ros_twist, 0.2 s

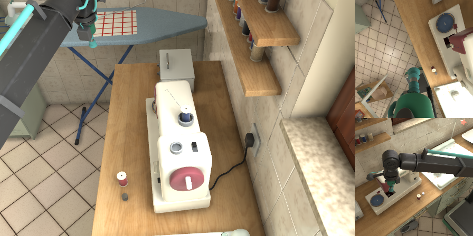R 809 -341 1244, 19 2 -98, -17 -98 -5, 40. Camera 36 -553 1747, 67 -4 -74, -6 -100 0

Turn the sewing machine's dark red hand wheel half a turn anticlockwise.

twist: {linear: {x: -0.217, y: -0.095, z: -0.007}, angular: {x: 0.16, y: -0.52, z: -0.50}}
gripper: {position: 0.040}
